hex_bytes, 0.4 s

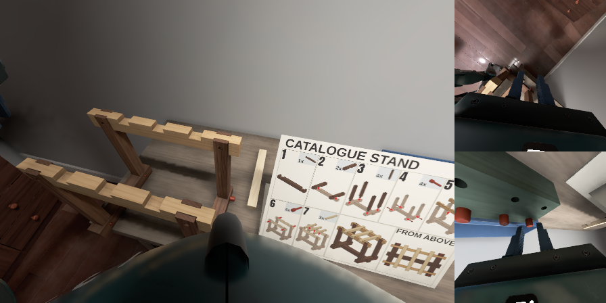R 595 477 301, -36 71 61, -86 0 -50, 27. L -445 222 290, -25 97 -6, -25 0 97, 26. Base. Head 0 48. Camera 1350, 0 74 67, 100 0 0

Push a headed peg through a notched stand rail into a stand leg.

84B80184A800800800C18800800800800800800C29800800800800800
